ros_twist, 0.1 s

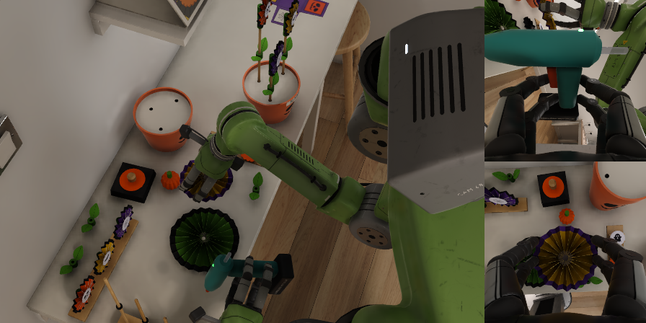R 421 -284 124, 39 -10 -92, -21 -98 2, 81, tips 18 -49 147, 18 48 146, -18 55 146, -18 -55 146. L 265 -69 153, -5 -99 -16, -28 -13 95, 40, tips 19 26 146, 18 -29 146, -18 -17 147, -18 26 147. Base. Camera 187 379 1301, 11 -51 -85, -98 -20 -1

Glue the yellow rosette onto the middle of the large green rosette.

right_twist: {linear: {x: -0.026, y: 0.200, z: -0.134}, angular: {x: 0.03, y: -0.08, z: 0.51}}
right_gripper: {position: 0.081}
right_thumb: {thumb_x: 0.000, thumb_y: 0.000, thumb_z: 0.000}
right_index: {index_x: 0.000, index_y: 0.000, index_z: 0.000}
right_middle: {middle_x: 0.000, middle_y: -0.010, middle_z: -0.010}
right_ring: {ring_x: 0.000, ring_y: 0.010, ring_z: 0.000}
left_twist: {linear: {x: 0.000, y: 0.000, z: 0.000}, angular: {x: 0.00, y: 0.00, z: 0.00}}
left_gripper: {position: 0.024}
left_thumb: {thumb_x: 0.000, thumb_y: 0.000, thumb_z: 0.000}
left_index: {index_x: 0.000, index_y: 0.000, index_z: 0.000}
left_middle: {middle_x: 0.000, middle_y: 0.000, middle_z: 0.000}
left_ring: {ring_x: 0.000, ring_y: 0.000, ring_z: 0.000}
cmd_vel: {linear: {x: 0.000, y: 0.000}, angular: {z: 0.00}}
